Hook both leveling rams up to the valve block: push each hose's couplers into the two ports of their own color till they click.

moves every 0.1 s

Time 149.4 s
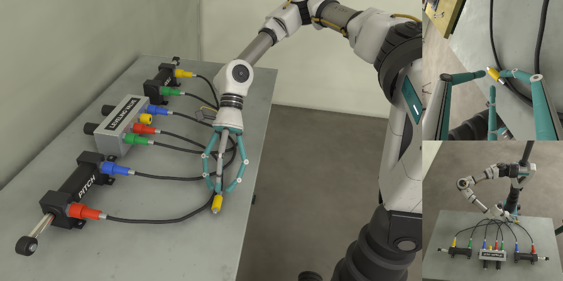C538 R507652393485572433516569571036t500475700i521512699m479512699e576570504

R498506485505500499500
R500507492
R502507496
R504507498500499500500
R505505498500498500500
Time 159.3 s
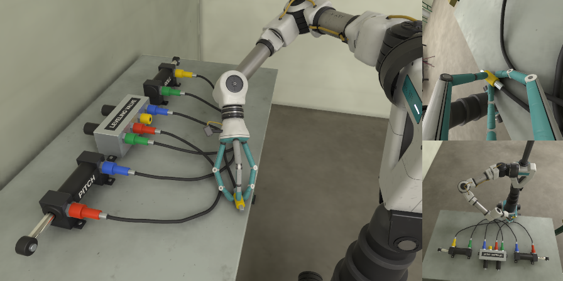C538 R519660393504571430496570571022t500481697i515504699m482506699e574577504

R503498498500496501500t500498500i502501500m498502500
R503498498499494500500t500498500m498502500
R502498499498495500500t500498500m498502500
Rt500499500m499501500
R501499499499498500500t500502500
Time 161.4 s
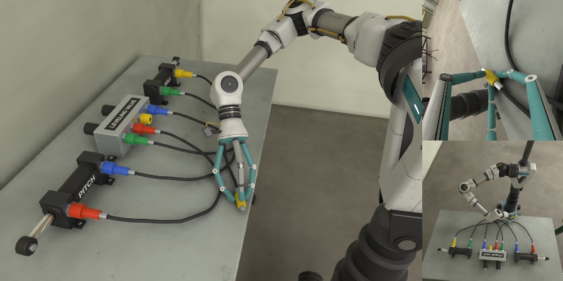C538 R520660393510570429491572569025t500476699i515506699m484506700e573578503

Rt500525491i468484485m530486486
Rt500534486i456478475m542479476
Rt500531487
Rt500527489i457479475m543480476
Rt500525491i456480475
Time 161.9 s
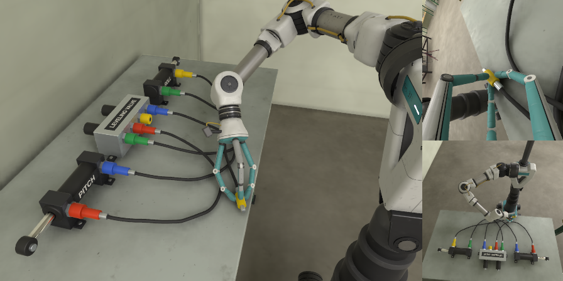C538 R520659393510569429491572569016t500485695i513504699m485504699e572577503

Rt500524492
hold
R501499499500500500500
Ri455481474m544481475
hold
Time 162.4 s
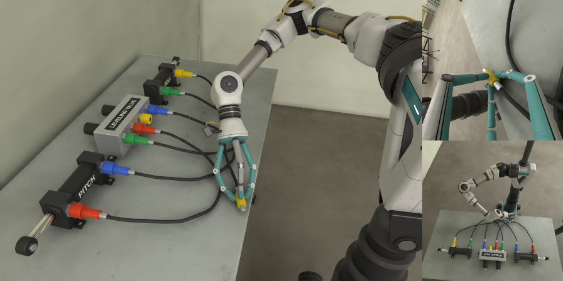C538 R520659393510569428491572568016t500485696i513504699m485505699e573578503

hold
R501499499500500500500
Rt500523492i454482474m545482475
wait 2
Rt500521492i457480475m543481476
Rt500510497i477491491m522491491
Rt500499500i500500501m500500501
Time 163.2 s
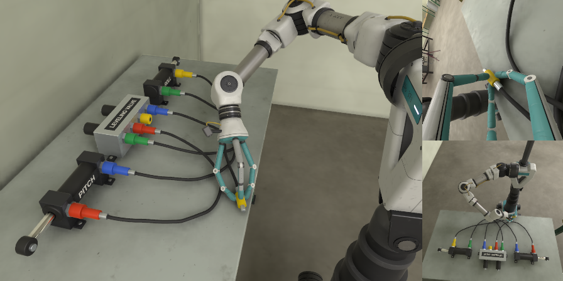C538 R520659393510569428491573568017t500485696i513505699m485505699e573578503

Ri501501500m499501500
Rt500498500m499501500
Rt500498500i501501499m499501499
Rt500497500i502501499m498501499
Rt500492502i508506500m494505500
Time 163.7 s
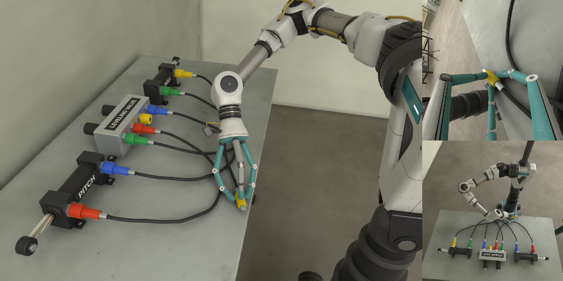C538 R520659393510569428491573568025t500481696i516507699m482507699e573578503

Rt500492502m495505500
Rt500494503i505505501
Rt500499502i502504501m499503501
Rt500500501i502504501m499504501
R502499500499501500500
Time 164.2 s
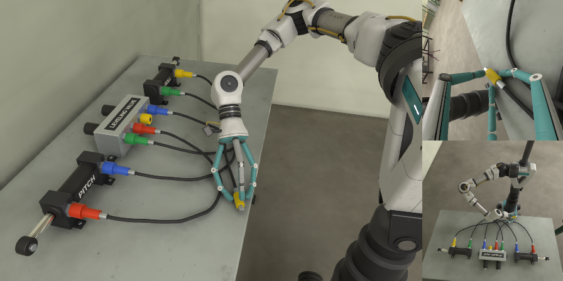C538 R520659393510569428491573568036t500475699i521511699m478511699e573578503

R502500500498502500500i502505501m499504501
R503501500497503500500i502505501m499504501
R503502499497502500500m498504501
R502503498i500504500m499504501
R502504498t500504500i495500500m503499501
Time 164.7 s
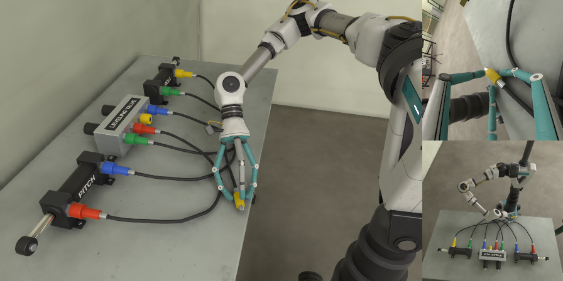C538 R520659393508566425492575566037t500475699i523511699m479511699e576579504

R501505498
Rt500504501i496500501m504499501
R501503498t500504501i496500501m505500501
Rt500505500i496501501m505501501
Rt500501499i499503500m505500500
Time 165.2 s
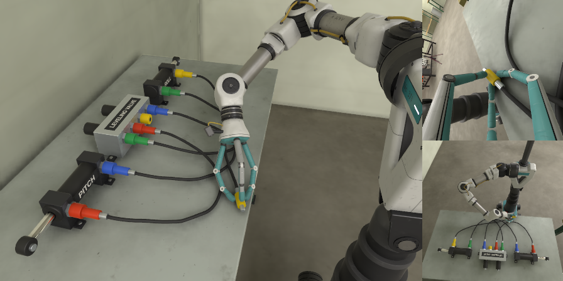C538 R520660393508566425492575565023t500479700i517506699m486505700e576580504

Ri500504500m506500500
Rt500509497i490498497m510497496
Rt500523492i473488490m525488489
Rt500535486i458480480m539480479
R501498499t500536485i456478477m541478476
R500494500t500534486m542478476
R499485503501504500500i456478476
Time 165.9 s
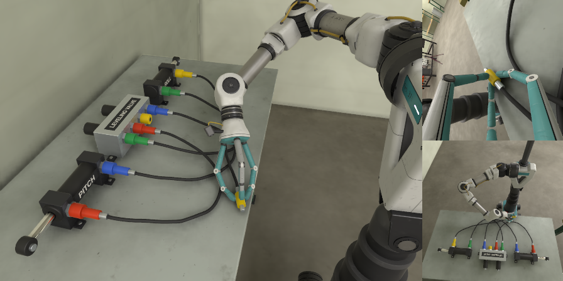C538 R521659393508566425493575565016t500486697i515506698m488504699e576580504

R498473505500509500500t500529489m543479475
R496461510500516501500i457476475m544479474
R492456517499522501500
R486459525499527501500t500527489m545480474
R482466532499529501500
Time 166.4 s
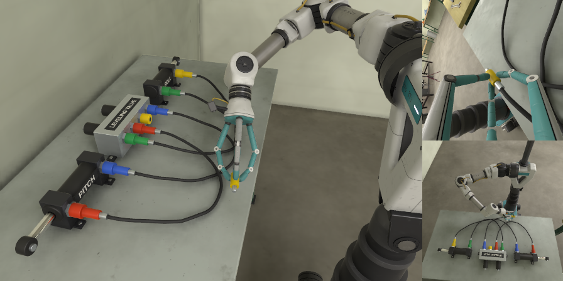C538 R516645399489565425508576565015t500487697i515507698m488504699e591574508

R478475536499530501500
R476483539499530501500
R474490541499530501500i456476475m545481474
R473495542499530501500
R473498541499530501500
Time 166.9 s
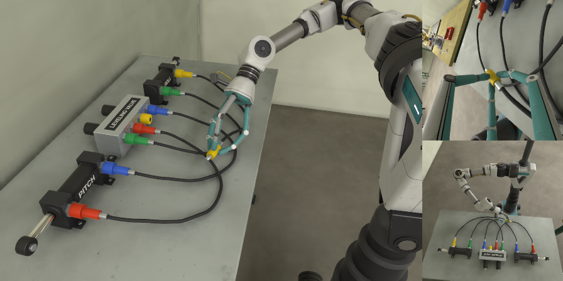C538 R504638418456564437534577554015t500487697i515507698m488504699e609573510

R473499541499530501500
R473499540500530501500t500526490i456477476m546482474
R472499540500530501500e506494501
R471499539500530501500e498492500
R471500539499530501500e493492500
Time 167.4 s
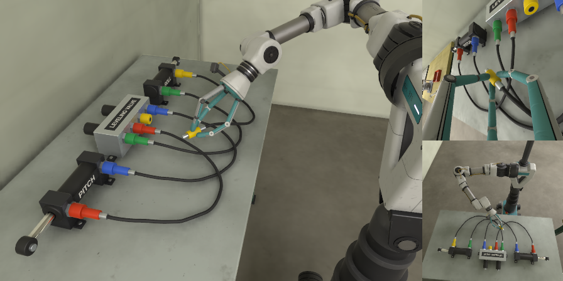C538 R490638438432562461553578533015t500488697i516507699m488505699e613571510

R471502539499531501500e486492500
R470504539500531501500t500525491i455478475m546482473
R470509536500531501500
R471513531500531501500
R476518523499531501500
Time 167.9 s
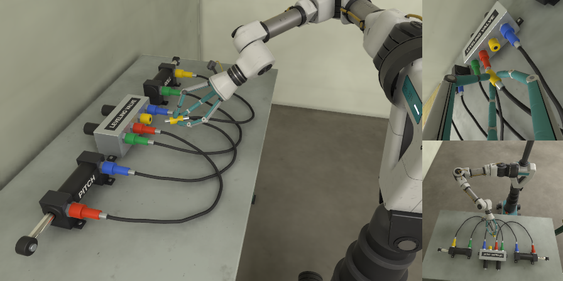C538 R477641457421561494561579506015t500488697i516507699m489506699e603568510

R482519514500530501500
R488517506500525501500
R493513501500519501500t500524491i454479475m547482473
R497507499500512501500
R500503499
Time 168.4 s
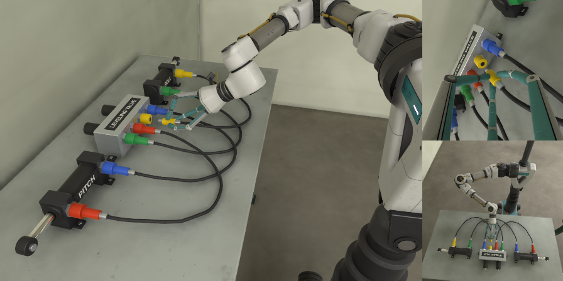C538 R471648463422560520558580485015t500488697i516507699m489506699e585571507

Rm546483473
hold
hold
Rt500522491i453480474
hold
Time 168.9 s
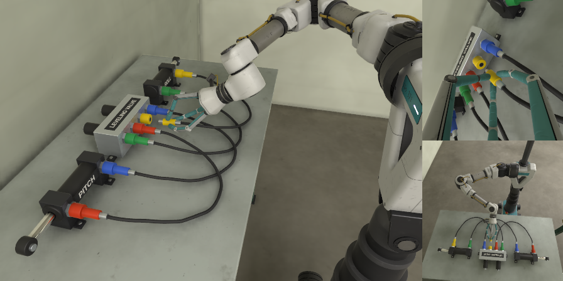C538 R471648463423559522557580484015t500488697i517506699m490508699e584571507

R501498498
R501498497t501522492i452481474m546481473
hold
hold
Rt501521492i451482473m545480473
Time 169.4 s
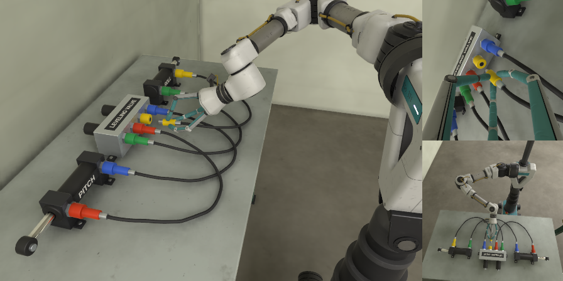C538 R471648462423559522557580484015t500488697i517507699m490507699e584571507

hold
hold
R499499499500501500500t501520493i451482473
R495499500500502502500e495500498
R492499501501503503500e491500497
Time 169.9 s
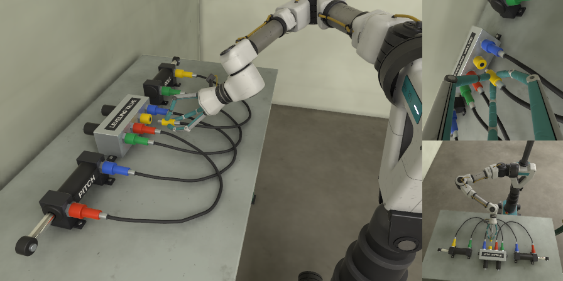C538 R470648463422559523556581483015t500488697i516507699m489507699e583571507

R490500501501503504500
R490500501501503503500t501520493i450483473
R490500501500503503500
R490498501
R492498501t501519494
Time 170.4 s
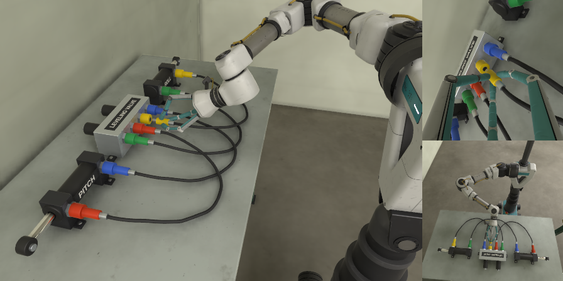C538 R465648464421555526552583482015t500488697i516507699m489507699e579572505

R492498501
R493499501
R492498501
R491498501
R490499502
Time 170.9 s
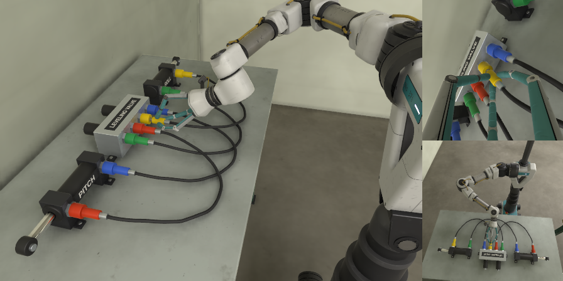C538 R462648465421555526552583482016t500488698i515508699m488507699e577572505

R488499503
R488500503t501518494i450482472m547482472
R487499503
R487500503t501516495m548481472
R488500503t500526487i458472477m542474476e495499498
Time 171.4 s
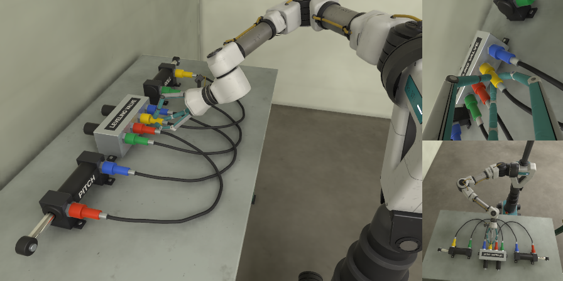C538 R460648465421556526552583482016t500491697i515513699m488509698e575572504

R491501502e497498499
R495501501
R499501500
R502500499
R502500499
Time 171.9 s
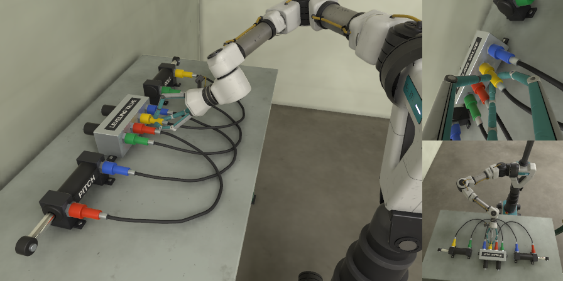C538 R460648465421555526552583482015t500491695i515510699m488506698e575572504

hold
Ri458475477m542478477
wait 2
R495499501
R491500502501501500500
R486500504
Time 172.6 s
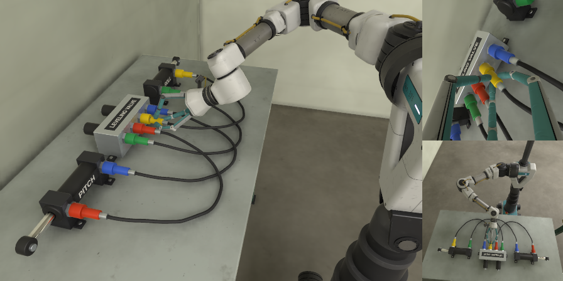C538 R460648465421555526552583482014t500492695i515511699m488507698e575572504

R483500504
R483500505t500524490i458473476m542475476
R485501504
R494504501
R508508495t500507500i472489486m528493485
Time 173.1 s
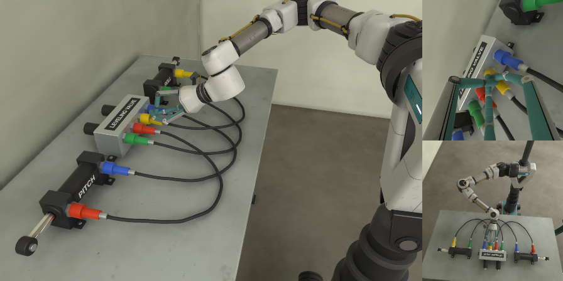C538 R456646467421554528551584482005t500507687i503497694m504486690e573572504

R514509493t500500503i480493490m514503495e507502503
R515509494t500477512i507510505m488519510e507500503
Ri502507504m495515509e505501502
Rt500479510i499507504
hold
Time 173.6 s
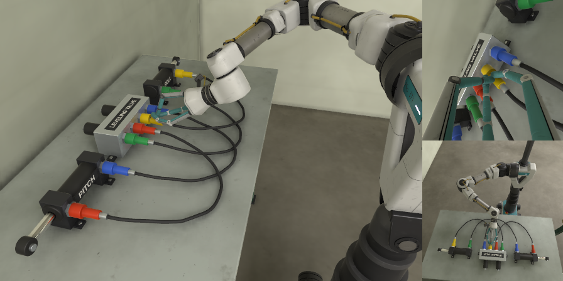C538 R459647466420554527551584483007t500499694i510496698m498483695e575571504

Ri493506501
Rt500495503i488504497m510514501
R500499499500500500500t500496503i488504497m510513501
hold
Rt500495502
hold
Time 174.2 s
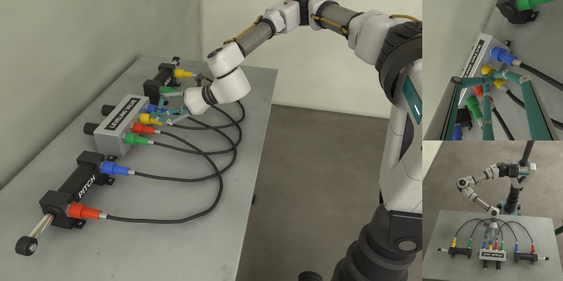C538 R459646466420554528551584483005t500501695i509497699m499483695e575571504

hold
R502501499t500493502i490500496m506509500
R504500499500499498500t500487503i498505498m498514502
R506499498499498497500t500478505i508511500m485521504
R509496498499498496500t500474505i514514501m478526505
R511494497499498496500i512513501m480525505
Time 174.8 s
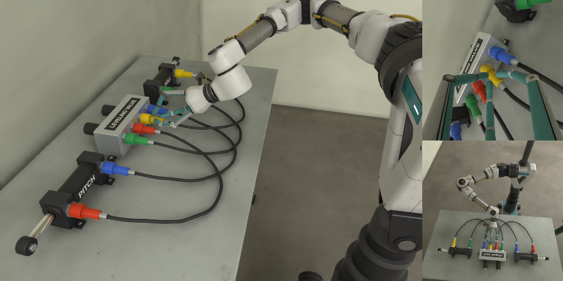C538 R461646466422557526554582483027t500478699i519508699m482504699e577571505

R512492497499498496500i508508501m491514501
R512492497498497495500i502503500m498506500
R512492497498497495500
R511492498498497496500
R509493498499497496500
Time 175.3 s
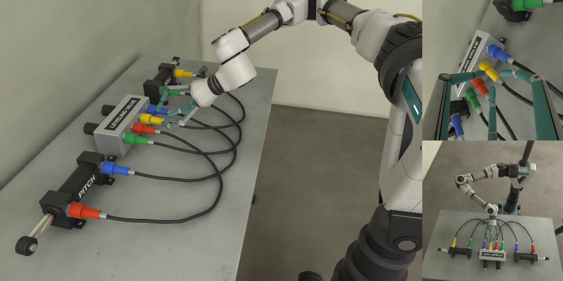C538 R466644465425562521560578483039t500474699i523513700m477513700e582568506

R507495498499498497500
R505496498
hold
R501498499500500499500
hold
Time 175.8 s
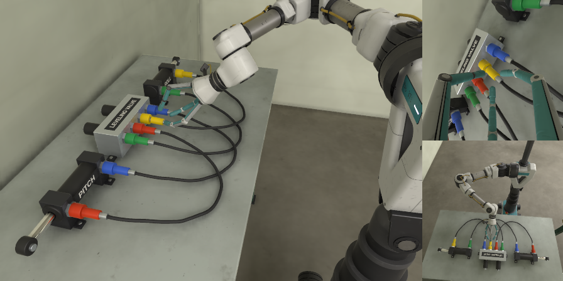C538 R468643464426565520562576483039t500474699i523513700m477513700e584567507

hold
hold
R500499499
R498501499501499501500
R493505500
R490510501
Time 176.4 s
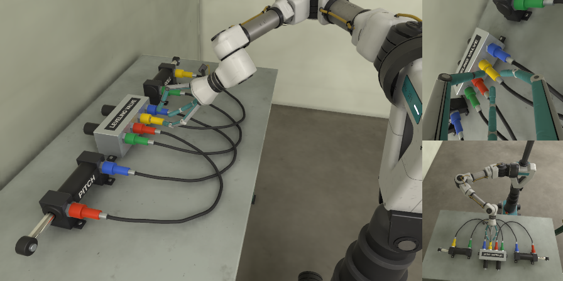C538 R466644465426564519562577484039t500474699i523513700m477513700e583568507

R488513501500500500500e489502497
R488513501
R490510500
R494506501t500502500i497499500m503499500
R497503500t500505500i496498500m505498500
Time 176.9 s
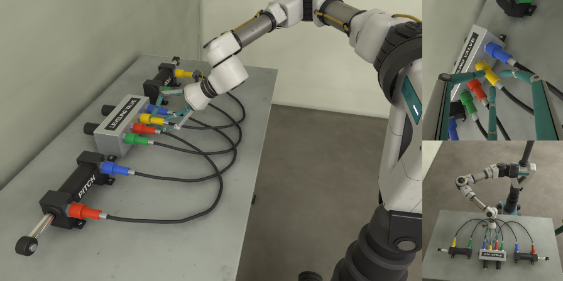C538 R462649466426564519562577484036t500476699i521512700m479512700e579569505

R498501499i496497500
R499500499t500505500i496497500m504497500
Rt500499500i496497500m504497500
Rt500499500i496498500m504497500
Ri496498500m505498500
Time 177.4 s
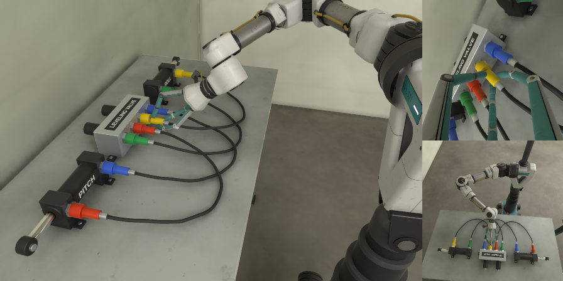C538 R461649466426564519562577484025t500478699i516508700m485508700e578569505

Ri499500500m505498500
Rt500512496i485492494m515492494
Rt500525491i469483485m530483485
Rt500535485i456476475m542476475
Rt500532487
Rt500530488m542477475
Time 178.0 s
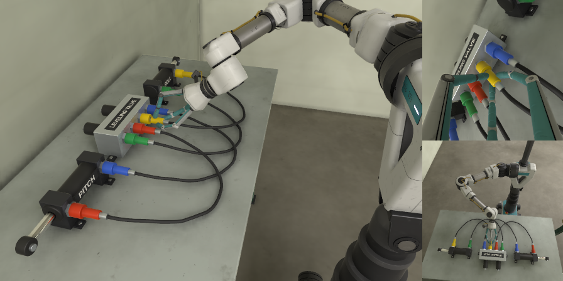C538 R461649466425564519562577484017t500484696i514507699m487506699e578569505

R499500500t500528489
R493499501
R488498503
R483498504
R483499504t500525491i457475475m543476474
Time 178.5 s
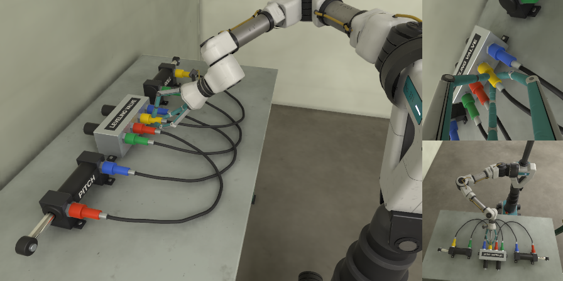C538 R459648466426564519562577484017t500488695i513510699m487509699e577569505

R486500503
R490501502t500525491i459474477m541474476
R496501501
R501501499
R505501498
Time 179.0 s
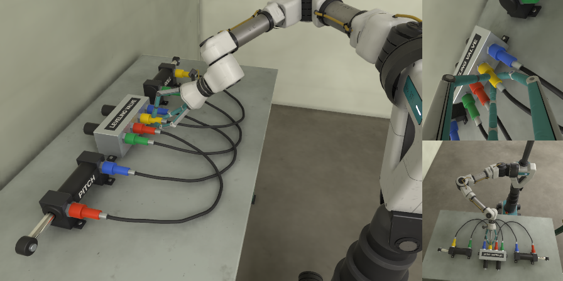C538 R459648466426564519562577484017t500488695i514509699m487508699e577569505

R506501498e506500502
R506500498t500527489i459476477m541476477e504498501
hold
R504500498
hold
Rt500529488m541479477
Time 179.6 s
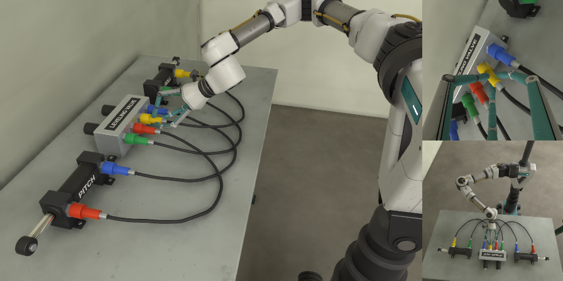C538 R460648466425564519562577484017t500486696i514508699m487507699e578568505

R503500498t500518493i474486488m526486488
Rt500503499i495498499m505498499
R502500498t500499500i501500500m499500500
Rt500499500i501501500m499501500
Rt500499500i501501500m499501500
R502499499t500499500i501501500m499501500
R503497499i501501499m499501499
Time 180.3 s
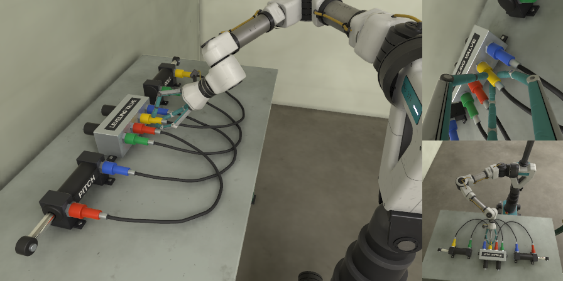C538 R460649466426564519562577484023t500482697i517509700m484508700e578568505

R505495498
R508490497
R512482496
R516474495t500495500i505503500m495503500
R519467494t500492502i507505501m492505501
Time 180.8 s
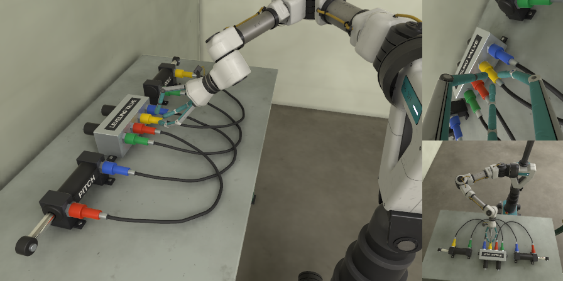C538 R464644465426564519562577484027t500481697i518510699m483509699e582567506

R520463494t500492502i507504501e522490505
R519460494t500495502e521487504
R517460494t500497501
R514464495m499501500
R510470496
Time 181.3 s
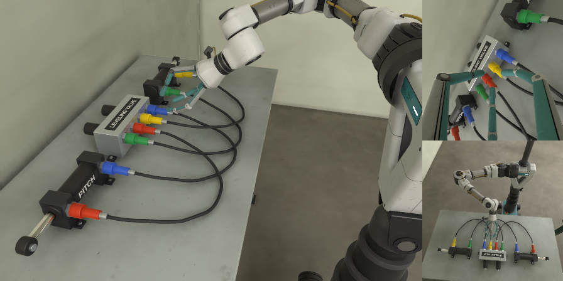C538 R471628463426564519562577484044t500472699i525514700m475514700e590562508

R507478497t500499500
R504487497i500501500
R502493498
hold
hold
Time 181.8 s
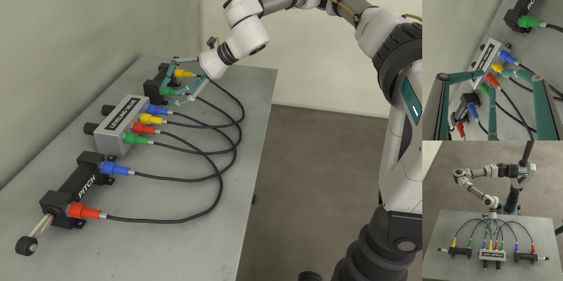C538 R473622463426564519562577484045t500471699i525515700m475514700e592561508

hold
hold
hold
hold
hold
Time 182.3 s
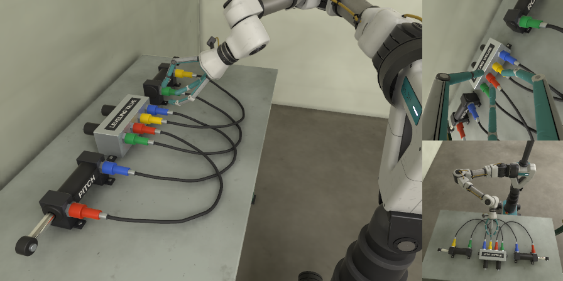C538 R473622463426564519562577484045t500471699i525515700m475514700e592561508

hold
hold
hold
hold
hold
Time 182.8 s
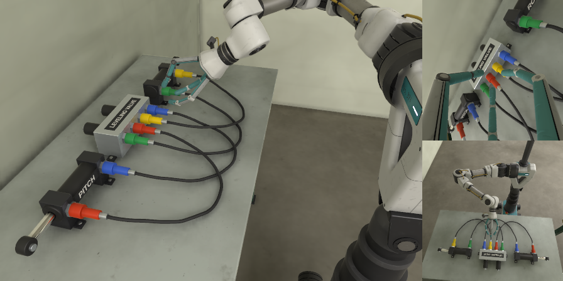C538 R473622463426564519562577484045t500471699i525515700m475514700e592561508

done
